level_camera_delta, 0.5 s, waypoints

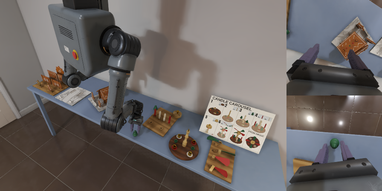R -26 908 794, -4 98 -18, -97 0 25, 40. L -192 715 1149, 0 100 0, -96 0 29, 94. Base. Camera 1755, 2 59 80, 100 -4 0

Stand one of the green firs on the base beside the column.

R500505500500500500460 L500500500 B500500500
